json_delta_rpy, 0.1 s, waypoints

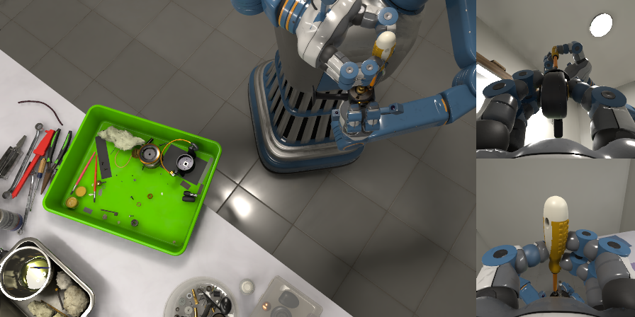R 429 -174 463, 70 71 3, 69 -67 -26, 12, tips 0 -18 107, 15 17 109, -15 15 109. L 419 -150 319, 7 -20 98, -99 11 9, 22, tips 0 23 115, 15 -22 116, -15 -23 117. Camera 687 -402 901, -31 4 -95, 14 99 0

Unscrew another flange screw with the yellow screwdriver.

{"right": {"position": {"x": -0.5, "y": 1.2, "z": -0.1}, "rotation": {"roll": 0.1, "pitch": -1.4, "yaw": 6.0}, "grip": 0.00, "thumb": {"thumb_x": 0.0, "thumb_y": 10.0, "thumb_z": -8.0}, "index": {"index_x": -0.1, "index_y": -9.5, "index_z": -6.1}, "middle": {"middle_x": -0.5, "middle_y": -7.2, "middle_z": -4.9}}, "left": {"position": {"x": -4.7, "y": 2.4, "z": 2.6}, "rotation": {"roll": -4.4, "pitch": 6.3, "yaw": -38.9}, "grip": 0.07, "thumb": {"thumb_x": 0.0, "thumb_y": -15.9, "thumb_z": -8.9}, "index": {"index_x": -7.9, "index_y": 12.7, "index_z": -6.8}, "middle": {"middle_x": 8.9, "middle_y": 12.2, "middle_z": -6.1}}}
